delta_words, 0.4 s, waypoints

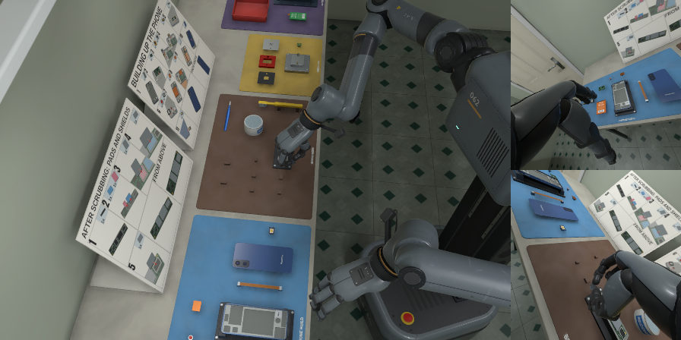R 97 1199 882, 1 100 0, -91 1 -42, 0, tips 17 34 107, 25 56 109, 6 44 65, -13 42 58. L 174 1008 405, 0 100 0, 96 0 28, 96, tips 17 13 122, 29 -106 123, 6 -107 125, -18 -107 121. Camera 2074, 0 82 58, 100 1 0

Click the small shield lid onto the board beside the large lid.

R left 12 down 1 away 78 cw 29t501504498i500495498m500500501r500500501 L right 0 tipaway 0
